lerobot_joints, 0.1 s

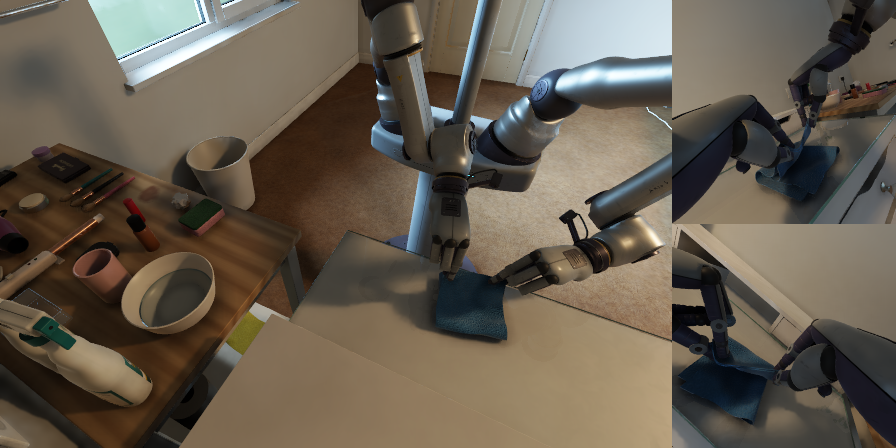R joints -33 55 120 -152 48 155, 505 153 818, 30 13 -94, 89 31 33, 0, tips 17 43 138, 23 56 138, 6 33 83, -11 28 71. L joints 37 43 139 -73 -69 0, 466 244 800, 41 -60 -69, -69 29 -67, 0, tips 15 -44 138, 23 -55 138, 6 -33 82, -11 -28 70. Camera 924 191 1358, -56 -40 -73, -54 84 -5
{"right_j1.pos": -32.6, "right_j2.pos": 55.3, "right_j3.pos": 120.4, "right_j4.pos": -151.6, "right_j5.pos": 47.7, "right_j6.pos": 154.6, "right_grip.pos": 0, "right_thumb_x.pos": 16.9, "right_thumb_y.pos": 43.3, "right_thumb_z.pos": 138.3, "right_index_x.pos": 22.8, "right_index_y.pos": 55.9, "right_index_z.pos": 138.3, "right_middle_x.pos": 5.5, "right_middle_y.pos": 32.6, "right_middle_z.pos": 82.8, "right_ring_x.pos": -11.0, "right_ring_y.pos": 28.0, "right_ring_z.pos": 70.5, "left_j1.pos": 36.9, "left_j2.pos": 43.0, "left_j3.pos": 138.5, "left_j4.pos": -73.4, "left_j5.pos": -69.2, "left_j6.pos": -0.3, "left_grip.pos": 0, "left_thumb_x.pos": 14.9, "left_thumb_y.pos": -43.8, "left_thumb_z.pos": 137.7, "left_index_x.pos": 22.7, "left_index_y.pos": -54.9, "left_index_z.pos": 138.0, "left_middle_x.pos": 5.5, "left_middle_y.pos": -33.5, "left_middle_z.pos": 82.2, "left_ring_x.pos": -11.0, "left_ring_y.pos": -27.8, "left_ring_z.pos": 70.4}

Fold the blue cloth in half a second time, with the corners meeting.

{"right_j1.pos": -33.2, "right_j2.pos": 56.4, "right_j3.pos": 122.9, "right_j4.pos": -152.1, "right_j5.pos": 52.3, "right_j6.pos": 156.1, "right_grip.pos": 0, "right_thumb_x.pos": 20.6, "right_thumb_y.pos": 79.2, "right_thumb_z.pos": 122.0, "right_index_x.pos": 19.9, "right_index_y.pos": 23.6, "right_index_z.pos": 119.9, "right_middle_x.pos": 5.5, "right_middle_y.pos": 32.0, "right_middle_z.pos": 79.0, "right_ring_x.pos": -10.9, "right_ring_y.pos": 28.1, "right_ring_z.pos": 70.4, "left_j1.pos": 37.5, "left_j2.pos": 44.8, "left_j3.pos": 139.9, "left_j4.pos": -72.6, "left_j5.pos": -68.4, "left_j6.pos": -1.2, "left_grip.pos": 0, "left_thumb_x.pos": 20.3, "left_thumb_y.pos": -77.9, "left_thumb_z.pos": 122.4, "left_index_x.pos": 19.8, "left_index_y.pos": -25.0, "left_index_z.pos": 121.1, "left_middle_x.pos": 5.5, "left_middle_y.pos": -32.6, "left_middle_z.pos": 79.0, "left_ring_x.pos": -10.9, "left_ring_y.pos": -28.3, "left_ring_z.pos": 70.6}
